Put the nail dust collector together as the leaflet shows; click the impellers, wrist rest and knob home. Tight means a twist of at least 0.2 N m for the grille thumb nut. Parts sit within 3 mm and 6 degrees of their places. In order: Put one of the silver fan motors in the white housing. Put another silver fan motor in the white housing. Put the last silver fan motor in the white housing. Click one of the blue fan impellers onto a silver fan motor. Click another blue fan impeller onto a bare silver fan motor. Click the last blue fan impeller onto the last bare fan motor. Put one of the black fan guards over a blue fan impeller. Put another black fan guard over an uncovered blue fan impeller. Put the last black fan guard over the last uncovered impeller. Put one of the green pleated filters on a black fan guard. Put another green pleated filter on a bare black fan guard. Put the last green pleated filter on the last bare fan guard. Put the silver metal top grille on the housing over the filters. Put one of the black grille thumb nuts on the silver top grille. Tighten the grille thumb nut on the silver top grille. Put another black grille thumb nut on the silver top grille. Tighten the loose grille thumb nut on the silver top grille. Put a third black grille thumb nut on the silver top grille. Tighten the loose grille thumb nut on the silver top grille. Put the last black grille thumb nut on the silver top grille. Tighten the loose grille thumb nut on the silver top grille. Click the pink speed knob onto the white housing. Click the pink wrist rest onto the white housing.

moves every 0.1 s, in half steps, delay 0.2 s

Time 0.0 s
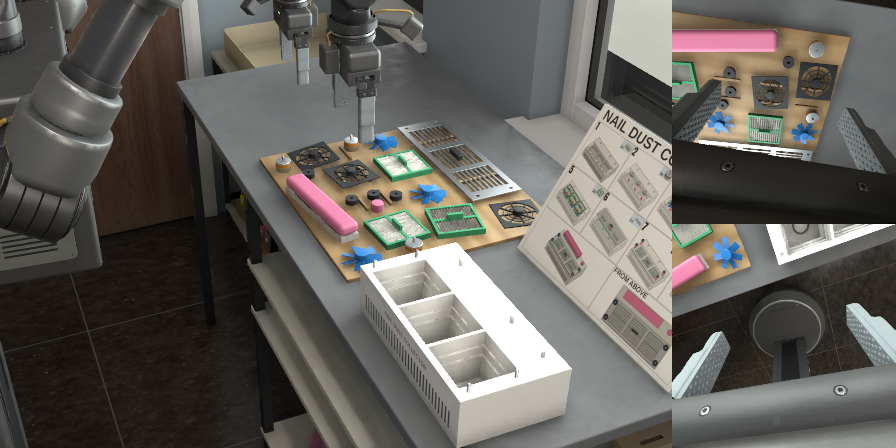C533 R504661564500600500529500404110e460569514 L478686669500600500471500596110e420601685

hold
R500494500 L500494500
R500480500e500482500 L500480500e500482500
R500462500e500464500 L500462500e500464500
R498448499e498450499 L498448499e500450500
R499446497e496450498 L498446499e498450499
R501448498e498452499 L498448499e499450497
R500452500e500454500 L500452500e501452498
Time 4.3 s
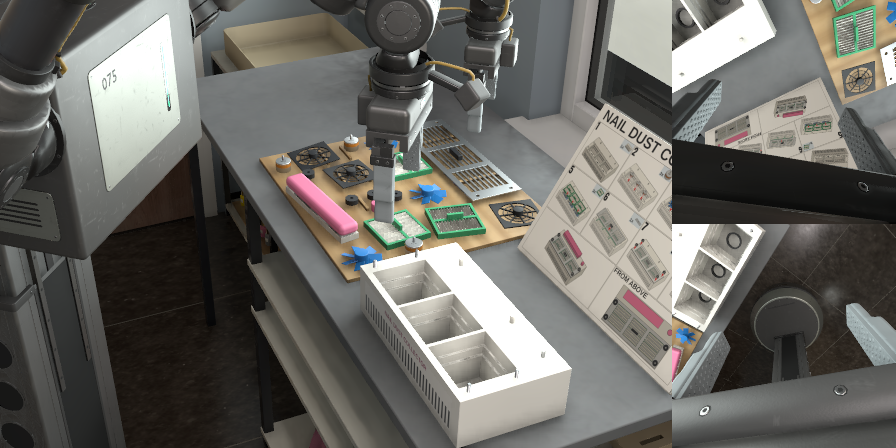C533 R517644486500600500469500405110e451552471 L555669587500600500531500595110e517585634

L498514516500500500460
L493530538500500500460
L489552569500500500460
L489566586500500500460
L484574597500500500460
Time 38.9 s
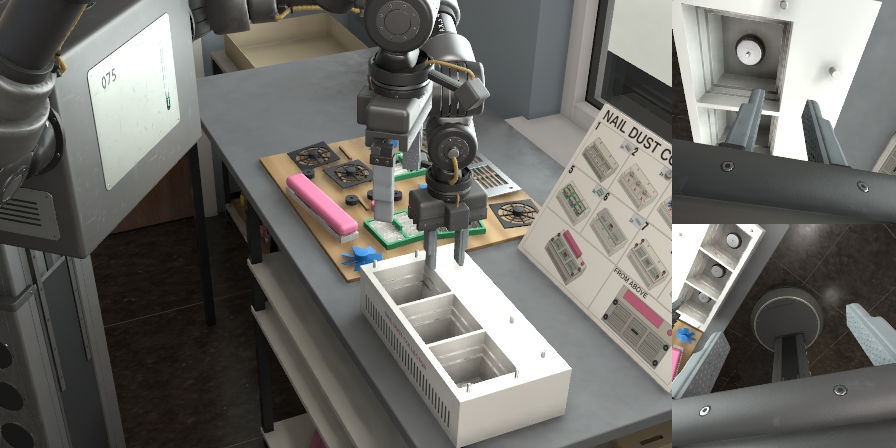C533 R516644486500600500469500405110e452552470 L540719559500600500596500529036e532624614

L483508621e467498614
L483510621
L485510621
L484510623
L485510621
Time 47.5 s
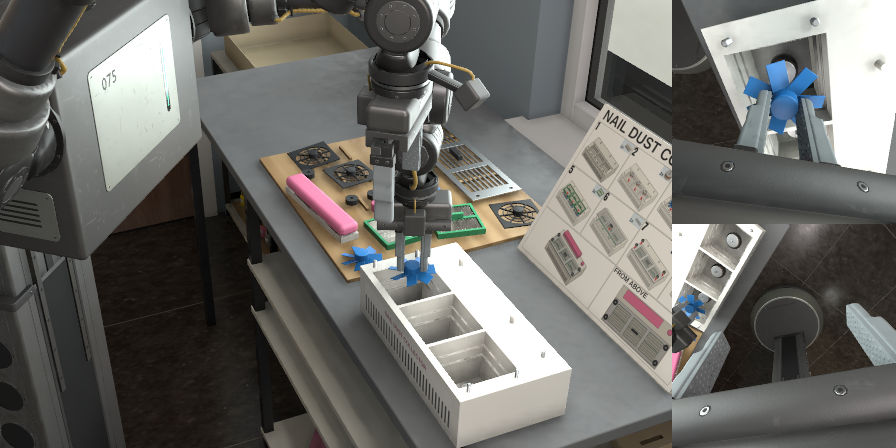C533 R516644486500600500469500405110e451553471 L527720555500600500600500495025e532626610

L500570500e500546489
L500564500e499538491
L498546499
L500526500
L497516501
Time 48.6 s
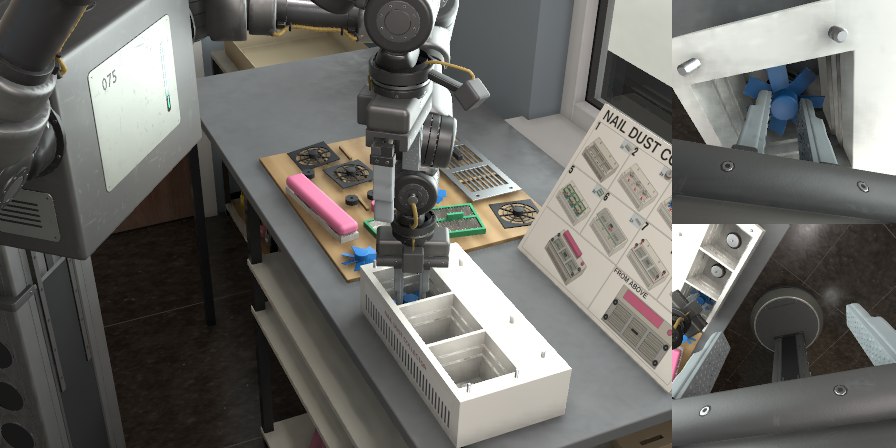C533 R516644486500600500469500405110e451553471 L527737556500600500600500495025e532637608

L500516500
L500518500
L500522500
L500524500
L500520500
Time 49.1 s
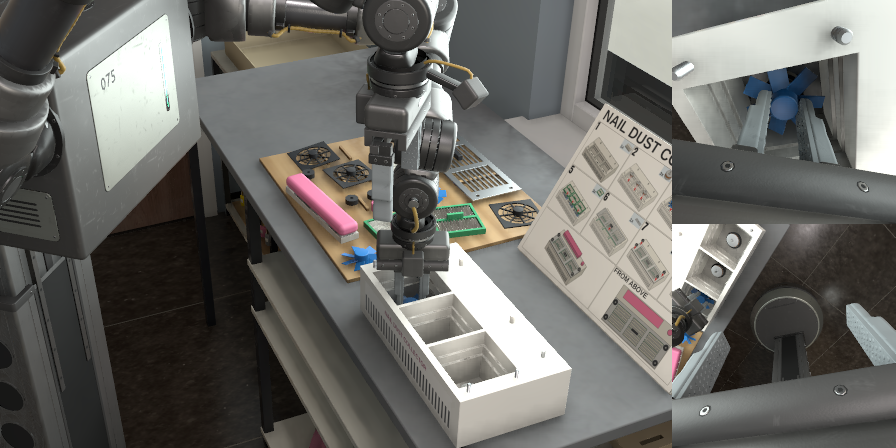C533 R516644486500600500469500405110e451553471 L527739555500600500600500495025e532639607

L500510500
L499500502
L499498502
hold
hold
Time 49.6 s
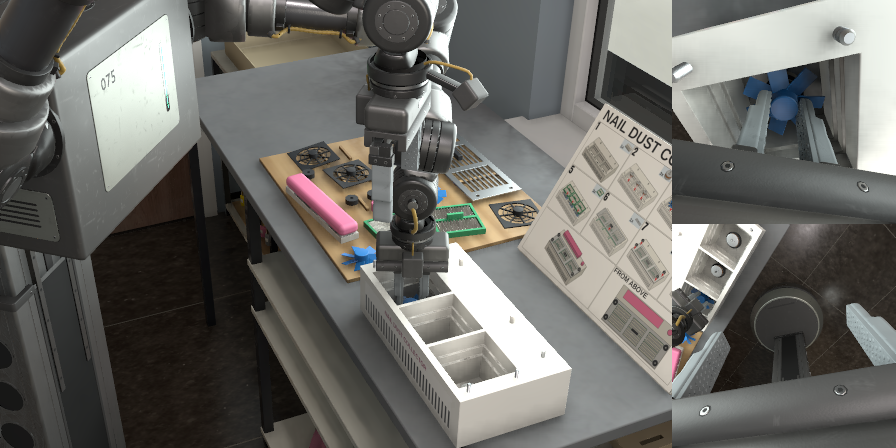C533 R516644486500600500469500405110e451553471 L527739555500600500600500494025e532639607

hold
hold
L500500500500500500511
hold
hold
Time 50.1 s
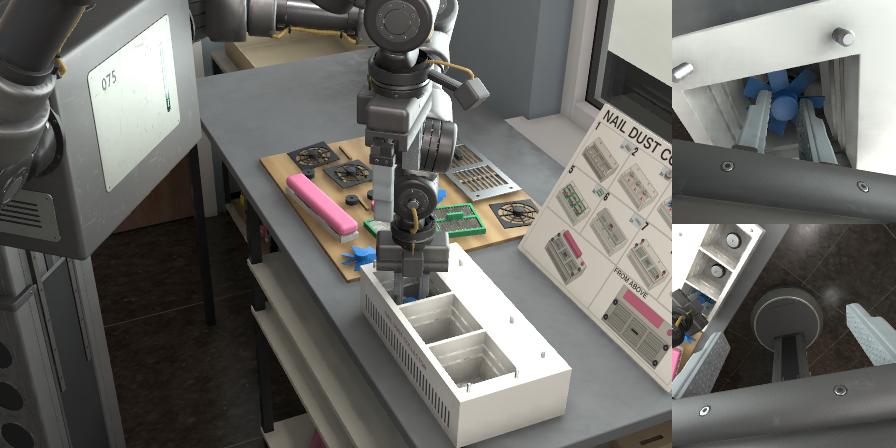C533 R516644486500600500469500405110e451553471 L527739556500600500600500495025e532639608

hold
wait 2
L500476500
L500450500
L501422503
Re500498500 L501414513e500434522
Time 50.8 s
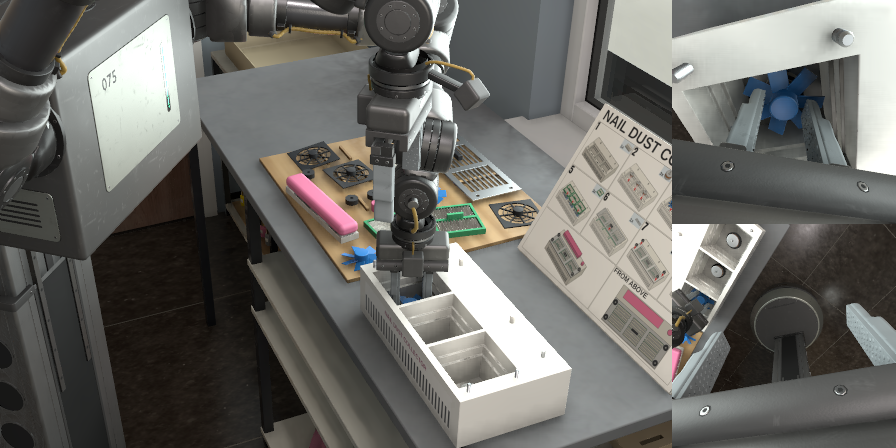C533 R517644486500600500469500405110e451553471 L527738556500600500600500495036e532638608

L506426543
L511450578
L515478607
L517494622
L518506626e468496616
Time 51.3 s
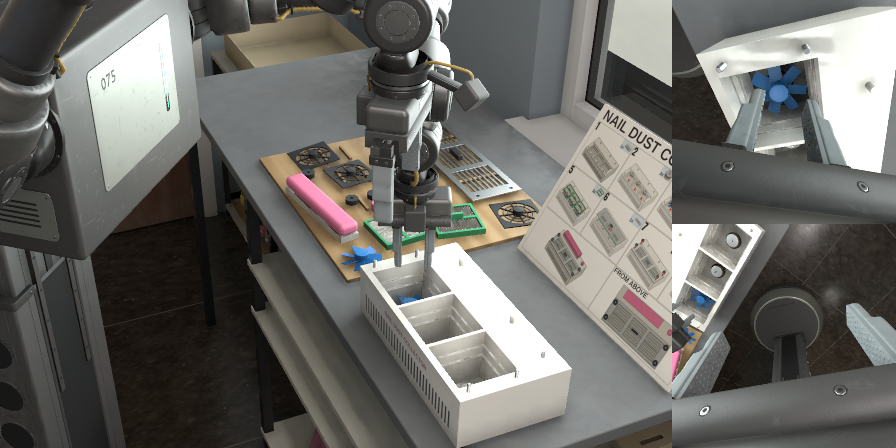C533 R516644486500600500469500405110e451553471 L528721563501600500600499495036e532625617

L519510624
L517514622
L517516622
L517518622
L518520626
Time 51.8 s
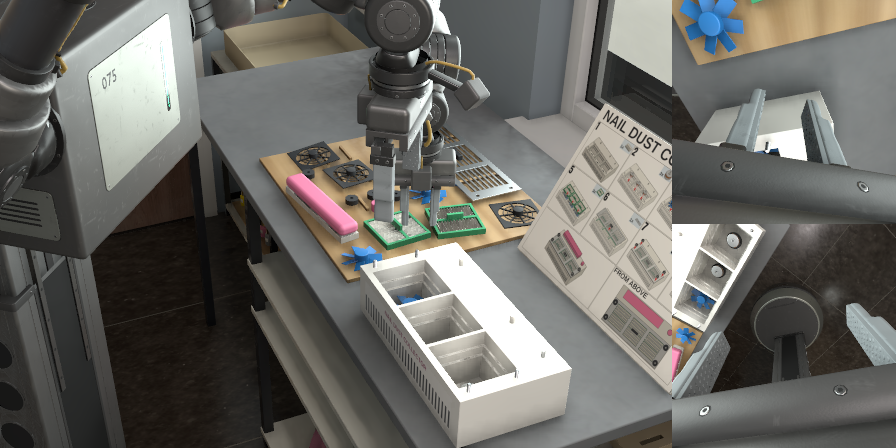C533 R516644486500600500469500405110e451552471 L533722593500600500600500495036e524625646

L519520624e441506582
L517520622e442502574
L517520622
L516520621
L517520622
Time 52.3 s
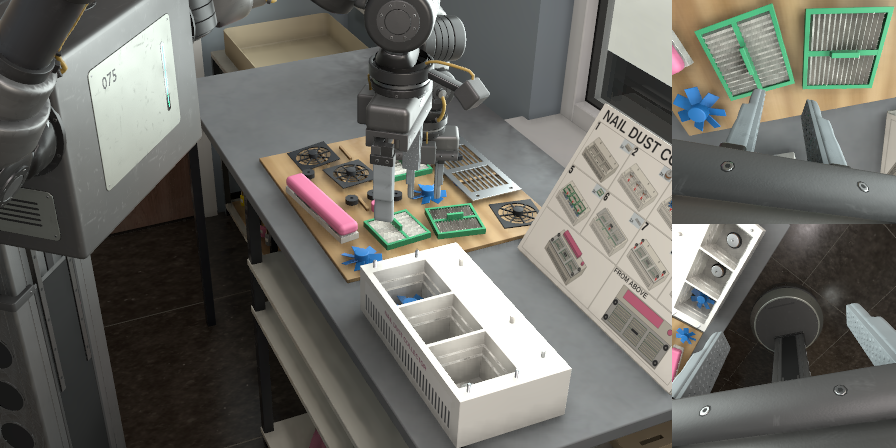C533 R516644486500600500469500405110e451552471 L537726623500600500600500495036e510627668

L517520617
L514520594
L510518567
L505510535
hold
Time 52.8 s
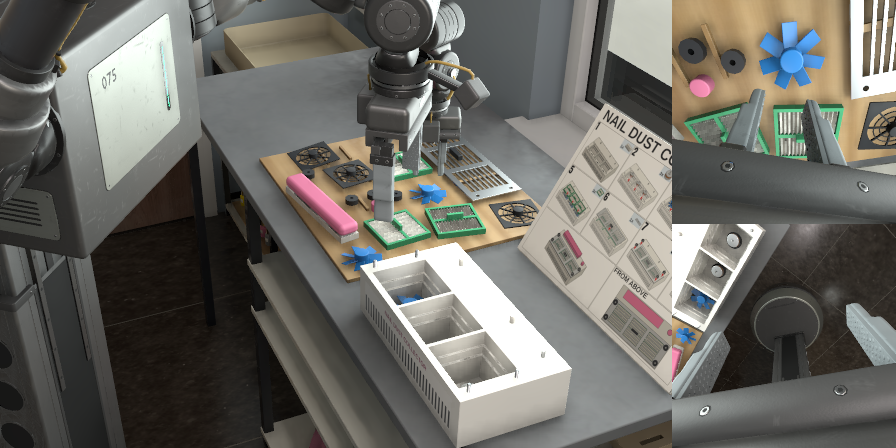C533 R516644486500600500469500405110e452552471 L541732651500600499600500495036e498630680

hold
hold
hold
hold
L501518498
L501538498
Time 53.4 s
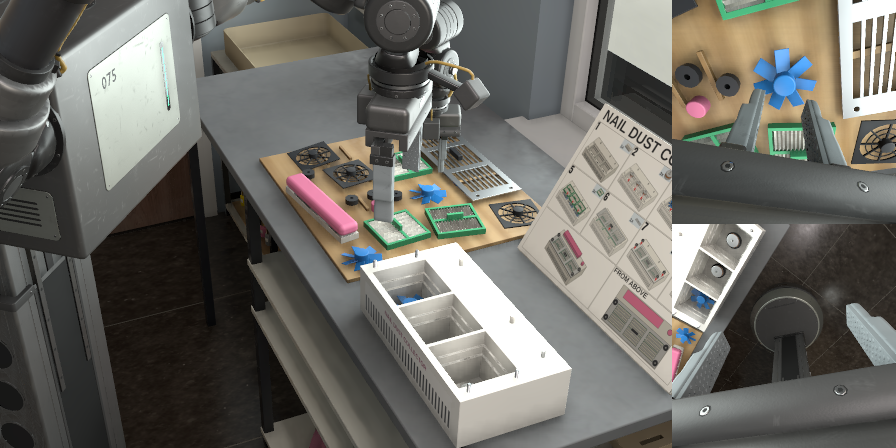C533 R516644486500600500469500405110e452552471 L542733655500600500600500495036e497631681

L500554500
L501554503
L500542500
L500524500
L500508500
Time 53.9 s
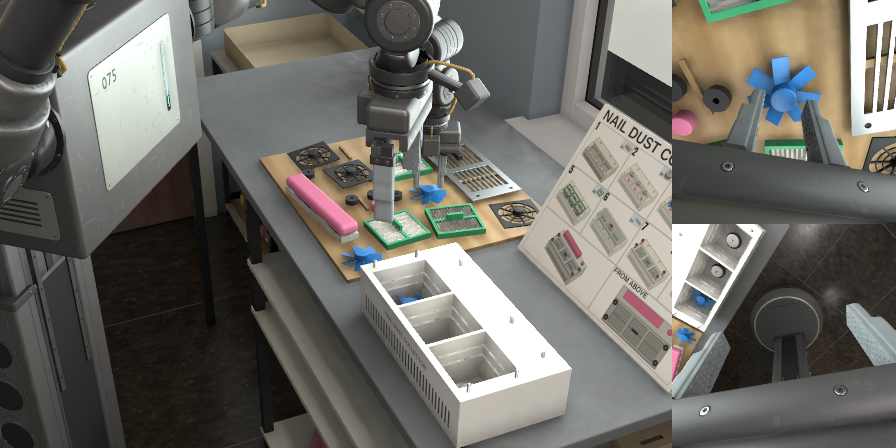C533 R517644486500600500469500405110e451552471 L542743655500600500600500495036e499634678

L500502500
hold
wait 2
L498500499500500500464
hold
hold
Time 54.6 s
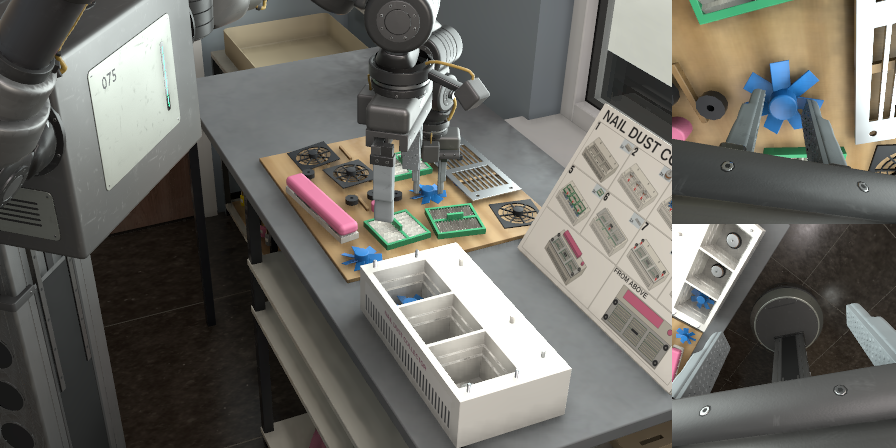C533 R516644486500600500469500405110e452552471 L542745655500600500600500495036e500636677

hold
hold
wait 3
L500478500
L501454498
L501432487
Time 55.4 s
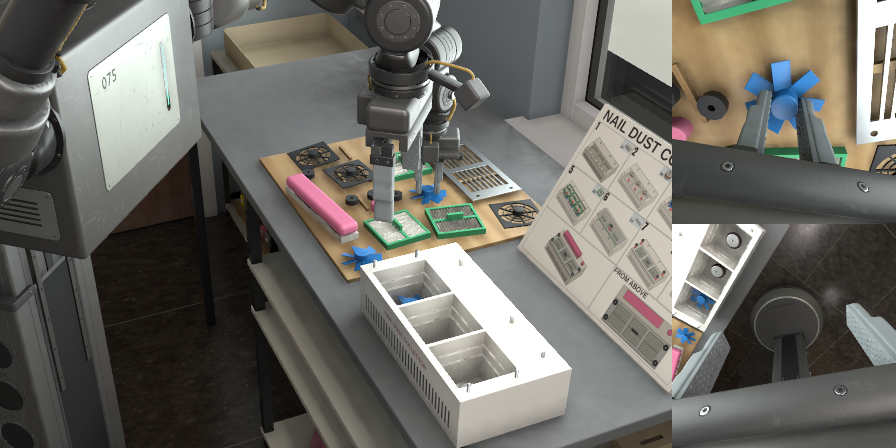C533 R516644486500600500469500405110e452552471 L542745655500600500600500495025e500636677

L499426471
L497432438
L496446410
L495460390
L495470384
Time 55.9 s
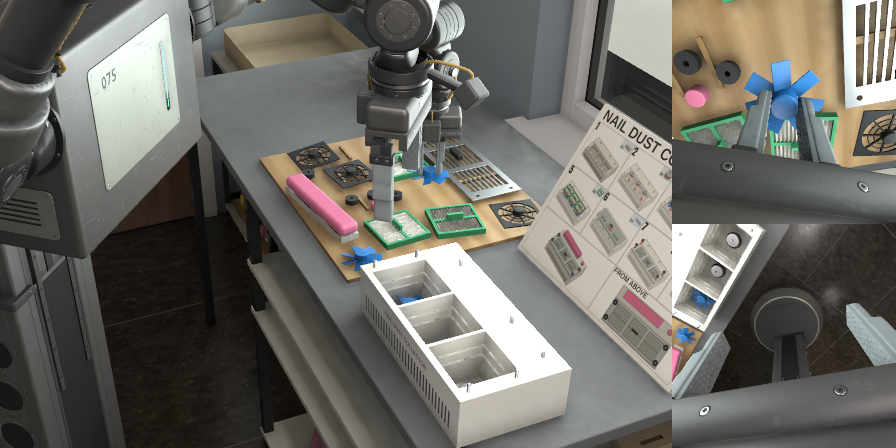C533 R516644486500600500469500405110e452552471 L542731650501600500600499495025e498631680

Re498500499 L494474381e559484440
L494476381
L495478379
L495480379
L495482379
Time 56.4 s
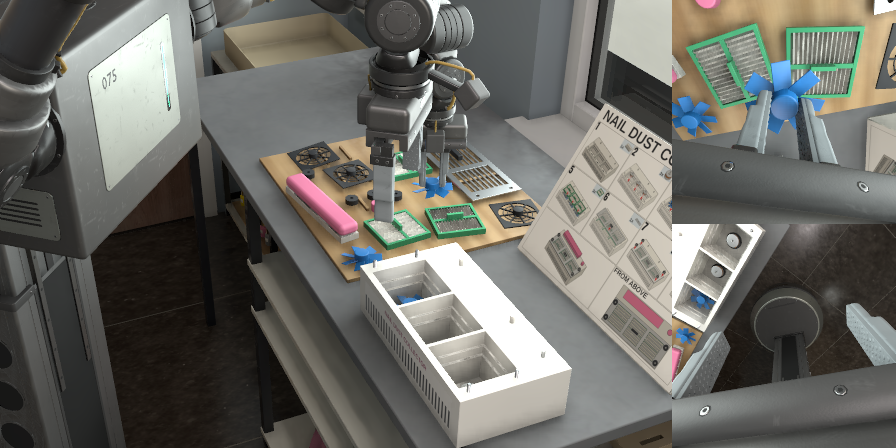C533 R516644486500600500469500405110e451552471 L541723622500600500600500495025e510627668

L494484381e554486410
L494486381
L494488381
L493492379
L493496379e535486387
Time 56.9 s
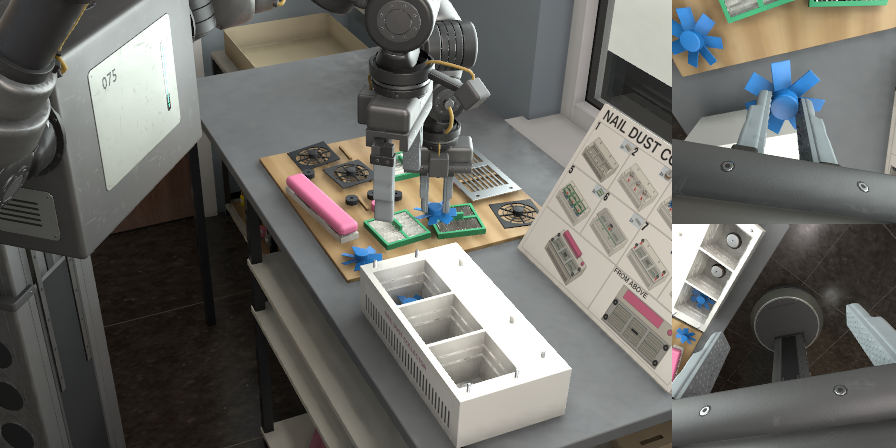C533 R517644486500600500469500405110e451552471 L539719593500600500600500495025e524625646

L495498379e528478378
L495500379
L494504381
L494506381
L496508382
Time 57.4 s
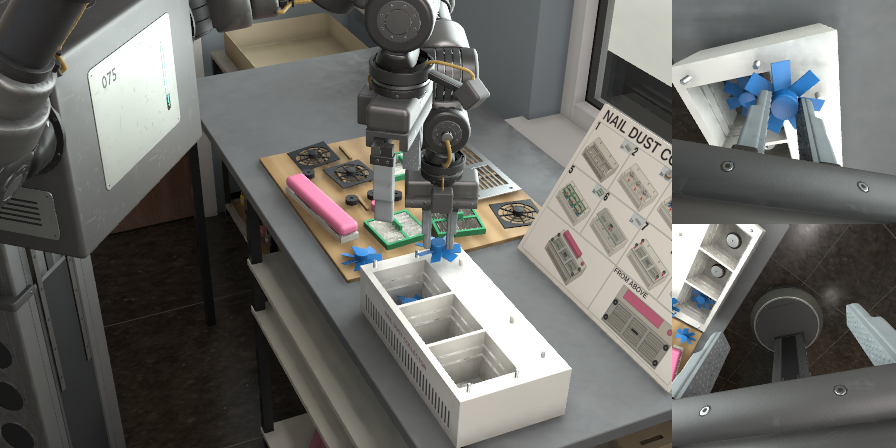C533 R516644486500600500469500405110e452552471 L538718564500600500600500495025e532623618

L494508387e493506389
L496508408
L497508434
L498504467
hold
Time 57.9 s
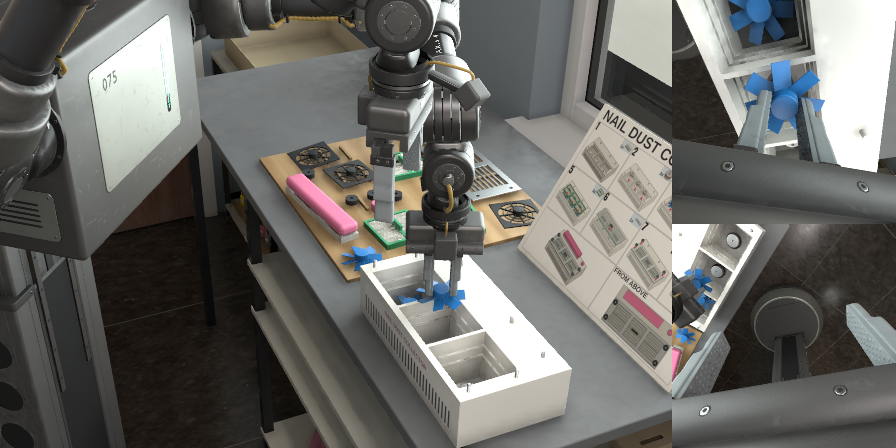C533 R517644486500600500469500405110e451553471 L537719539500600500600500495025e531625591

L500500500
hold
hold
hold
L500516500
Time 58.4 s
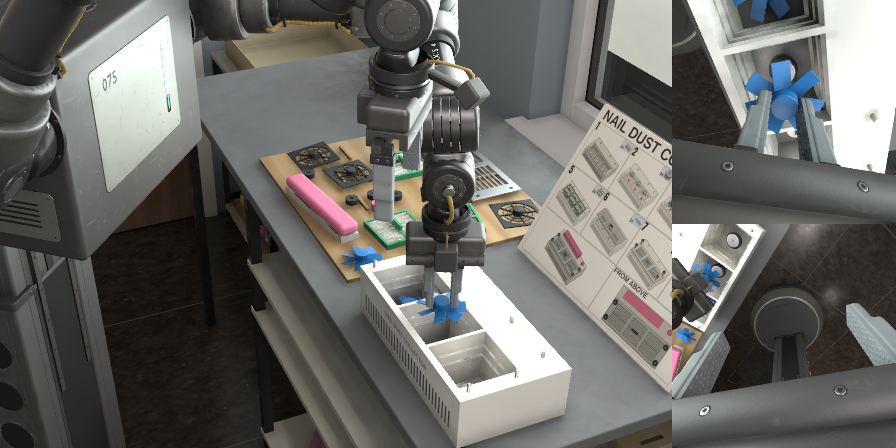C533 R517644486500600500469500405110e451553471 L537720532500600500600500495025e531626587

L500534500
L499558502
L500568500
L498564499
L500546500
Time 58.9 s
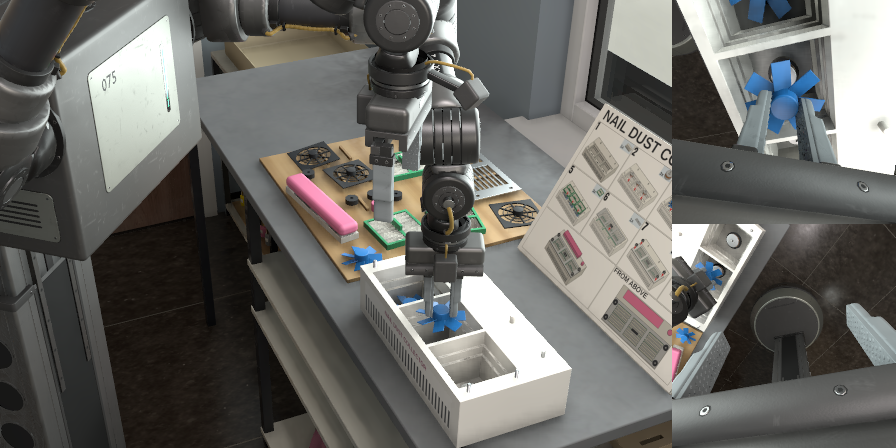C533 R516644486500600500469500405110e451553471 L537726532500600500600500495025e531630586

L500526500
L499518502
hold
hold
hold
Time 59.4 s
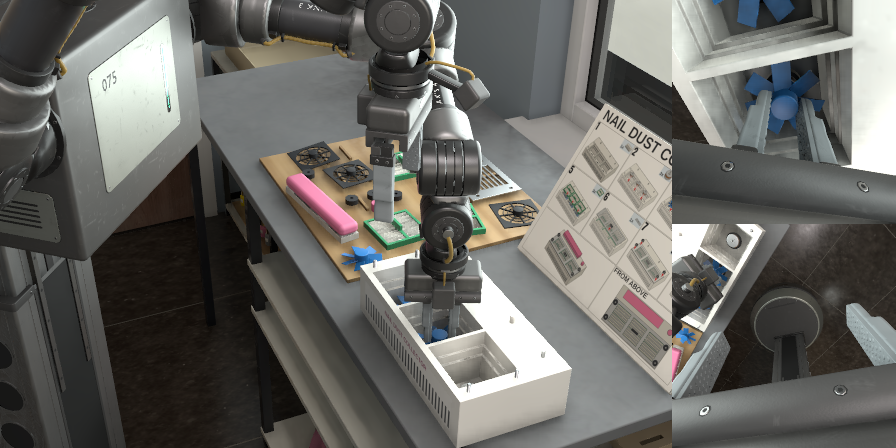C533 R516644486500600500469500405110e451553471 L536736532500600500600500495025e530638585

L500506500
L500512500
L500516500
L498516499
L498518499
L498522499
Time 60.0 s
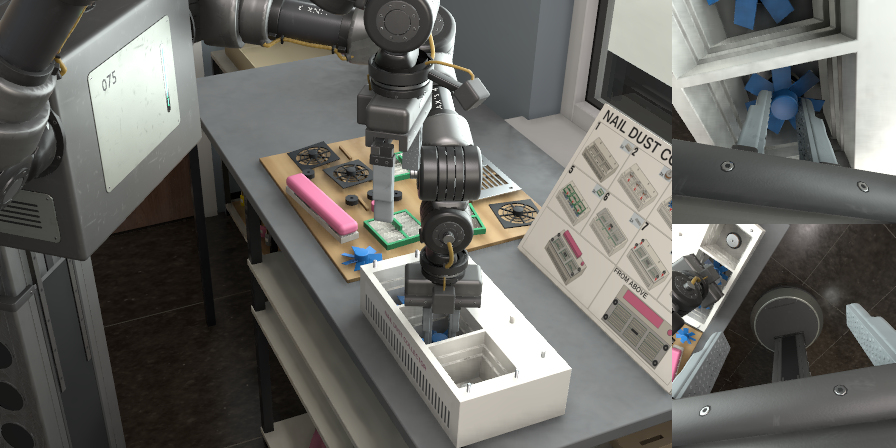C533 R516644486500600500469500405110e451553471 L537739532500600500600500495025e530639585

L500524500
L500520500
L500512500
L500502500
L500500500
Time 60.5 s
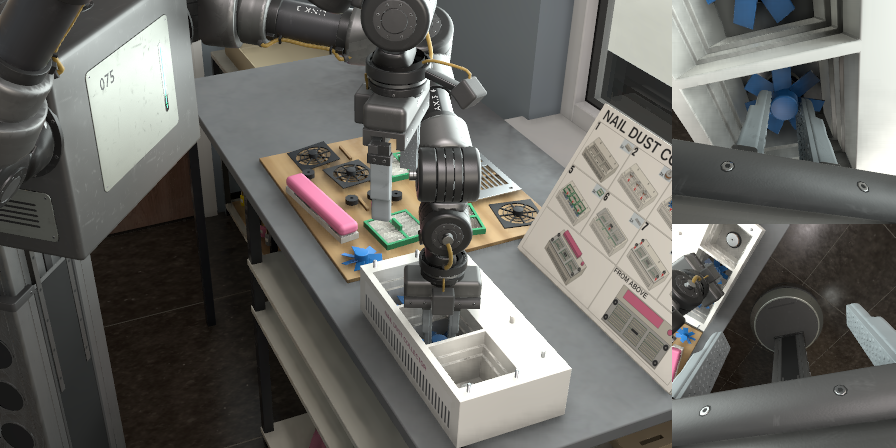C533 R516644486500600500469500405110e451553471 L537739532501600500600499495025e530640585

hold
hold
hold
hold
L500500500500500500511
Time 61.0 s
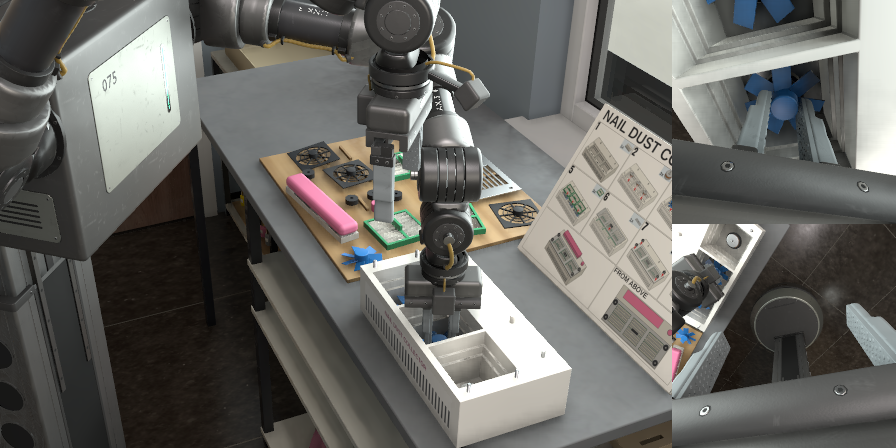C533 R516644486500600500469500405110e451553471 L537739532500600500600500495025e530640585

hold
hold
hold
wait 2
L500478500e502478501
L499452502
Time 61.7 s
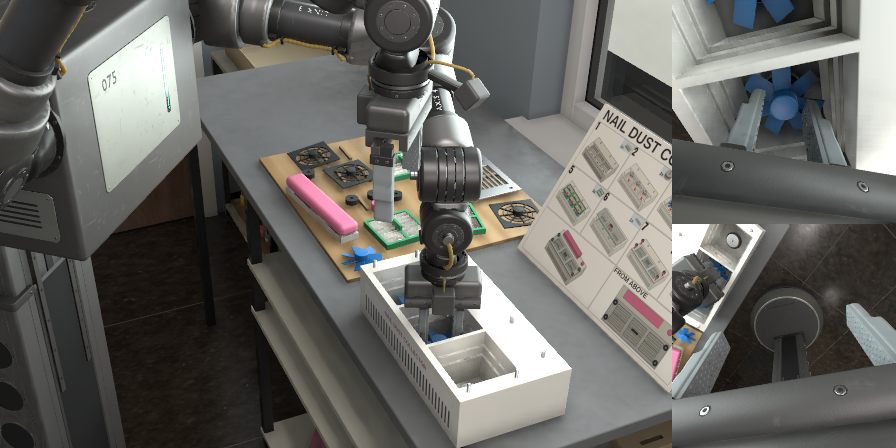C533 R516644486500600500469500405110e451553471 L537739532500600500600500495036e530640585

L498422504
L492414514
L483424543
L467446575
L459468602e509474601
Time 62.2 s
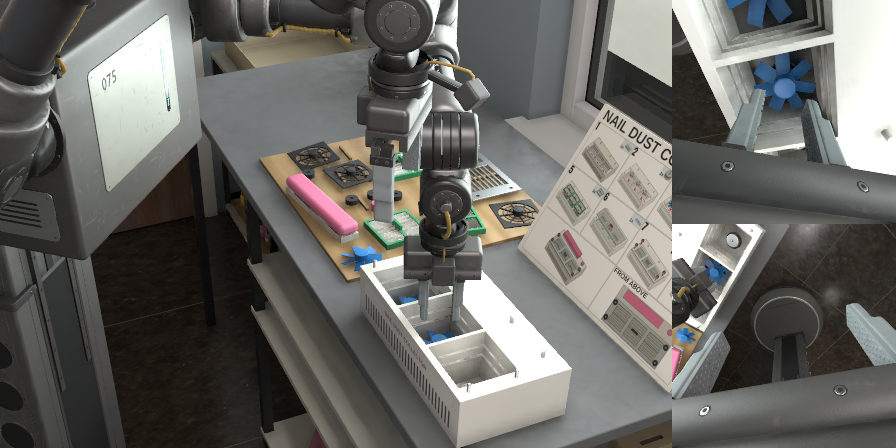C533 R516644486500600500469500405110e451553471 L536725534501600500600499495036e531631588

L454482613e504482607
L451494616e498490605
L451502616e493498607
L451512616e487504605
L451520614e482514603
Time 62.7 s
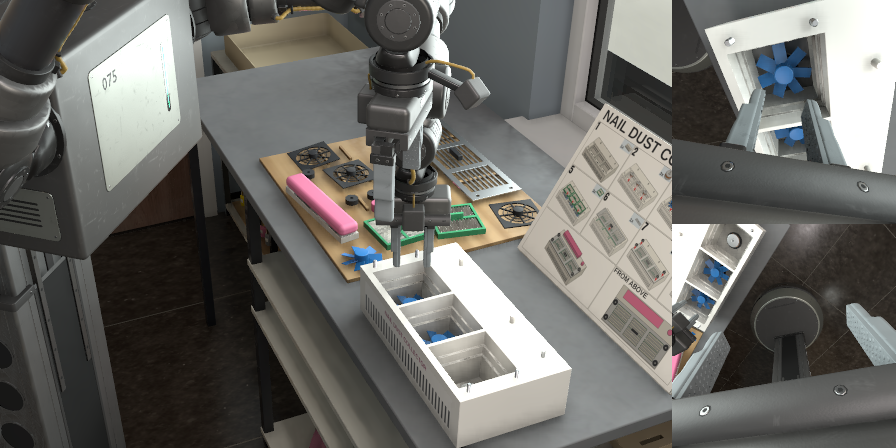C533 R516644486500600500469500405110e451553471 L526718558501600499600499495036e532624610

L453526610
L452536612
L454540607
L456544603
L466542579
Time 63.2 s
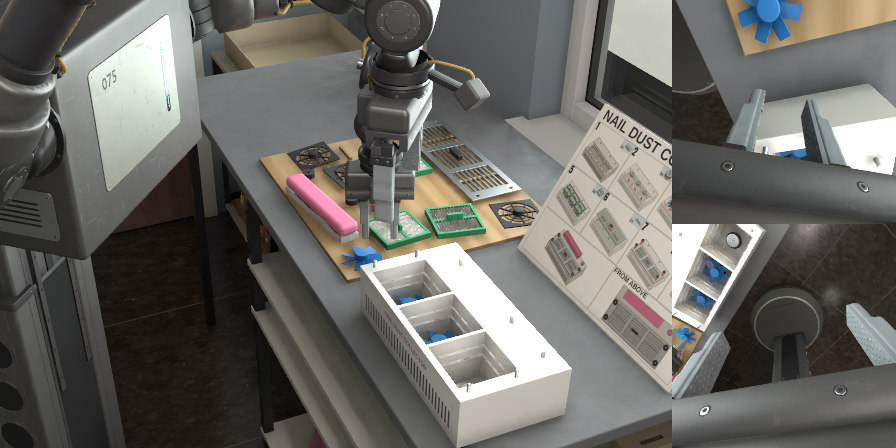C533 R516644486500600500469500405110e451553471 L514724586501600500600499495036e528628636

L477538551
L488524523
hold
hold
hold
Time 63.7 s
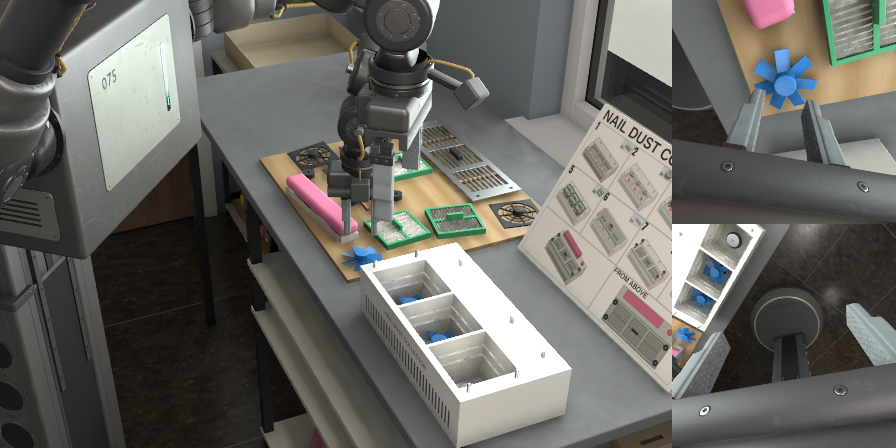C533 R516644486500600500469500405110e451553471 L508733600500600500600500495036e520636653

hold
L502520501
L502540501
L502554501
L503552499500500500500e500532489
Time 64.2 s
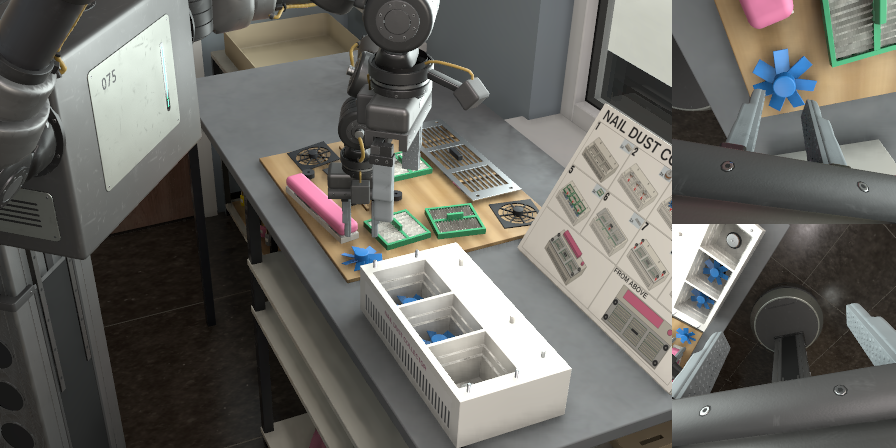C533 R516644486500600500469500405110e451553471 L508734600500600500600500495036e520637653

L500540500e501520492
L500524500
L498510499
hold
hold
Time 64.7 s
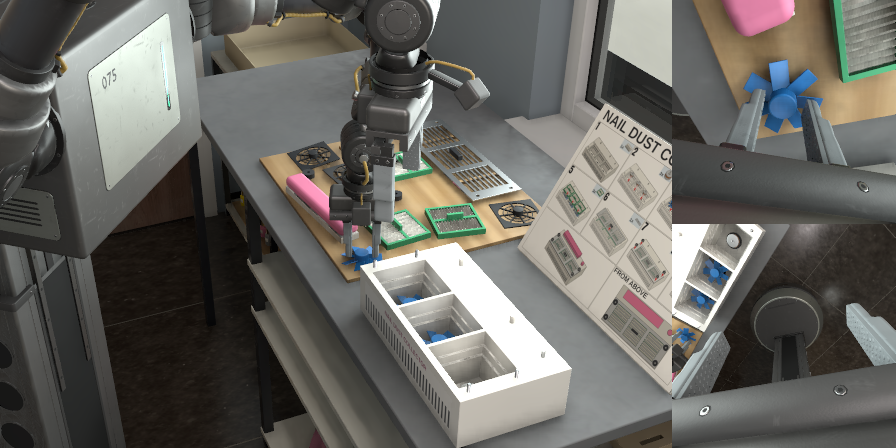C533 R516644486500600500469500405110e452552471 L509745600500600500600500495036e520643651

hold
L500498500500500500464
hold
hold
hold
hold
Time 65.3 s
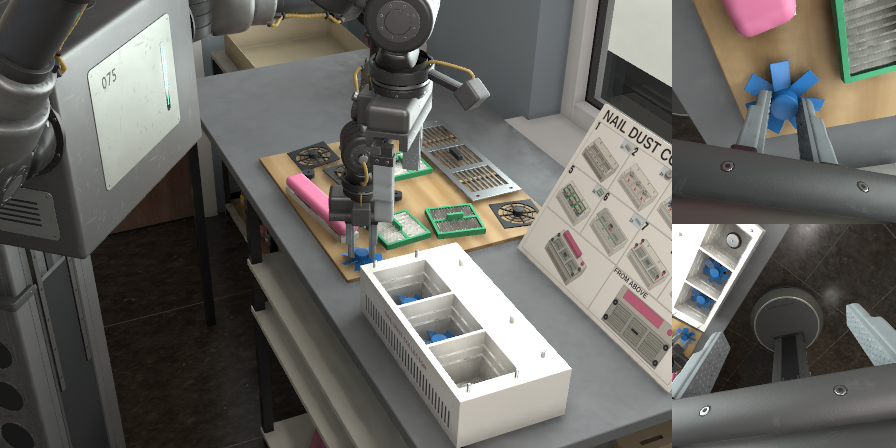C533 R516644486500600500469500405110e452552471 L508745600500600500600500495025e520643651

hold
L500478500
L501454498
L505426487
L511412472
L522410446
L531422424
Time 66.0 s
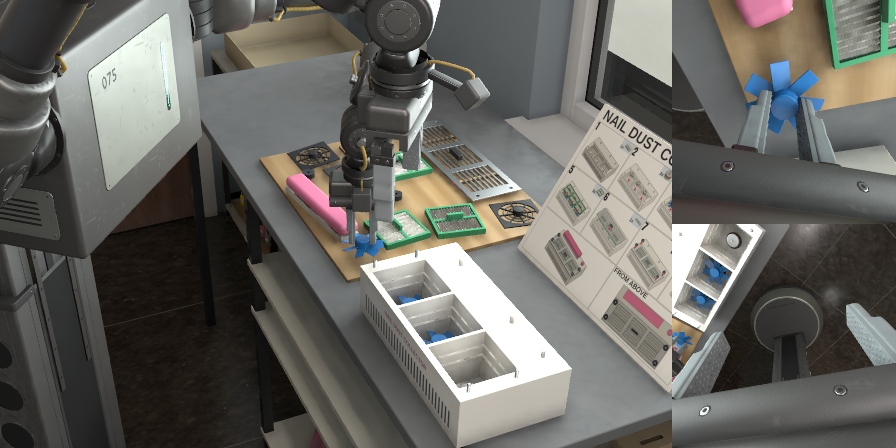C533 R516644486500600500469500405110e452552471 L509735599500600500600500495025e520639652

L538434406e540442408
L543446399
L545460395
L544472393
L544484391
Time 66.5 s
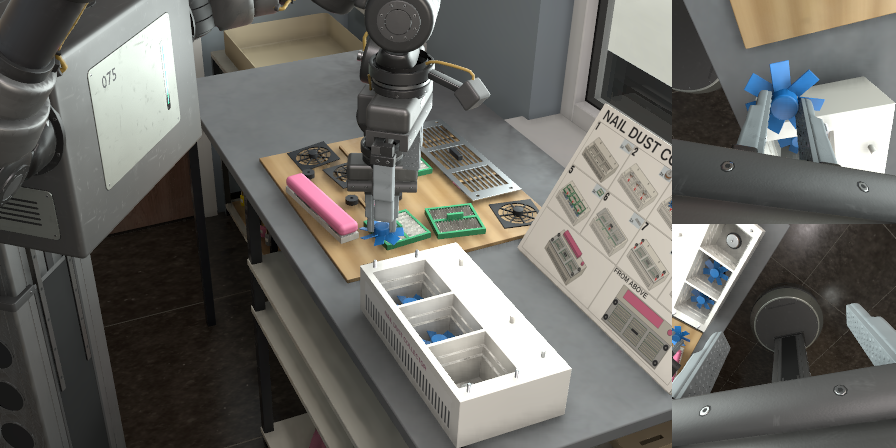C533 R517644486500600500469500405110e452552471 L517718579500600500600500495024e528624635

L546492387
L546500387e508498391
L546504387e504500396
L548506388e497502395
L547508390
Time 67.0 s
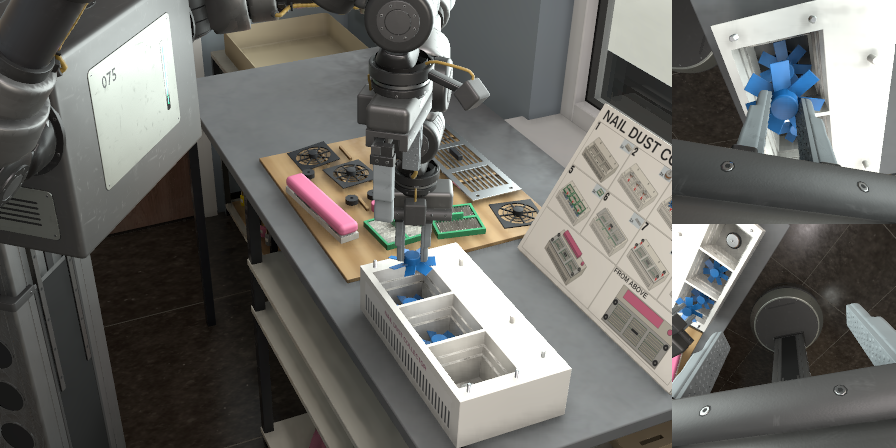C533 R516644486500600500469500405110e452552471 L527715555499600501600501495025e532622610

L546510391
L545510389
L544512391
L543512394
L537512416
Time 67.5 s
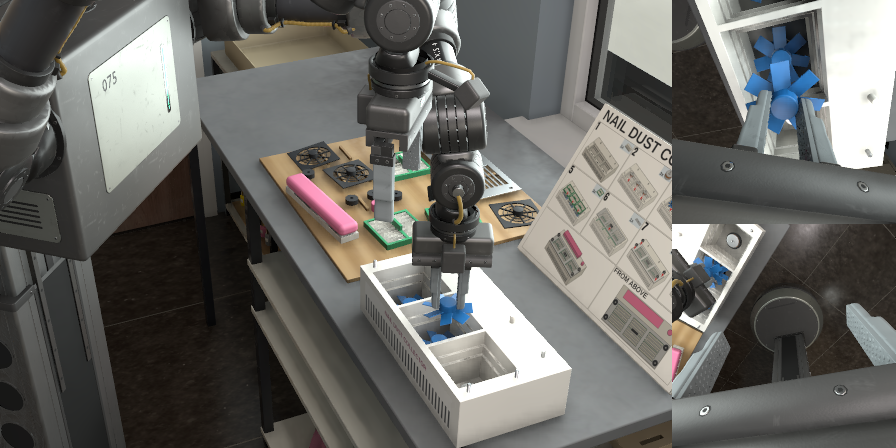C533 R516644486500600500469500405110e451553471 L538717528499600500600501495025e530624583

L527510440
L515508469
L506502490
hold
hold
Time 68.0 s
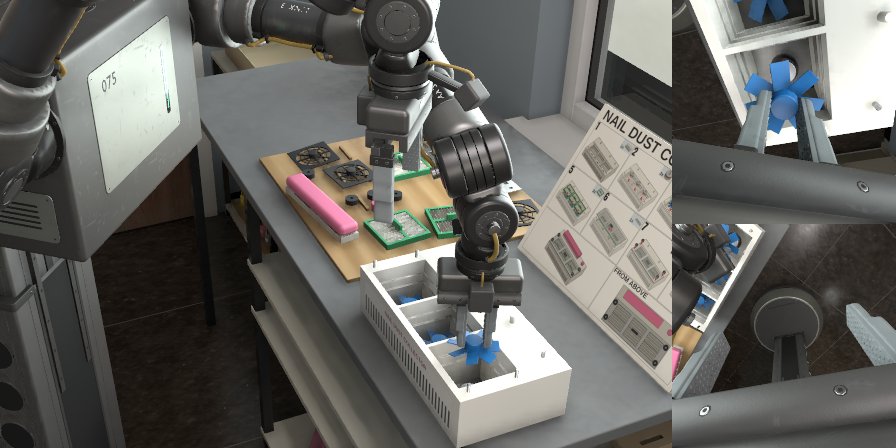C533 R516644486500600500469500405110e451553471 L546720509500600500600500495025e521629561

hold
hold
L500516500
L499536502
L499560502
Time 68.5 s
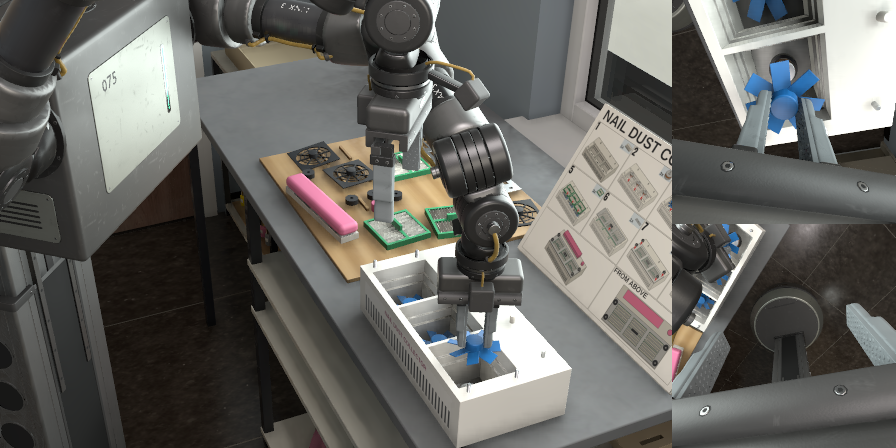C533 R516644486500600500469500405110e451553471 L546720509500600500600500495025e521629561

L500570500
L501564498
L498548499
L500528500
L497516501
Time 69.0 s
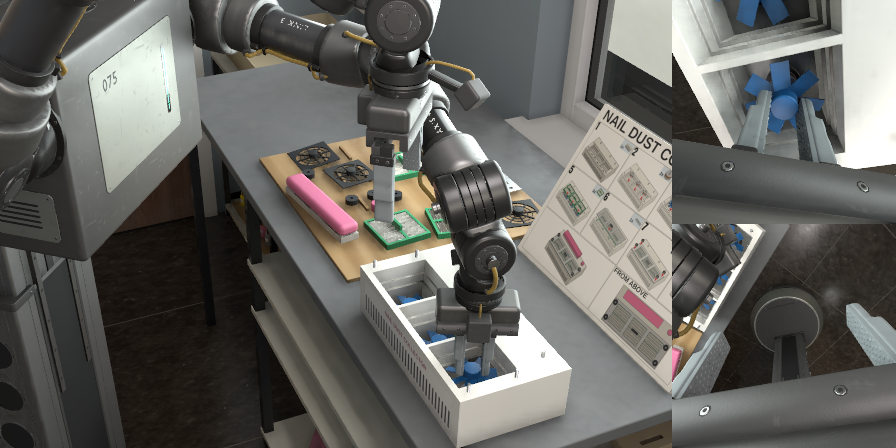C533 R517644486500600500469500405110e451553471 L546734509500600500600500495025e519638558

hold
L500502500
hold
hold
hold
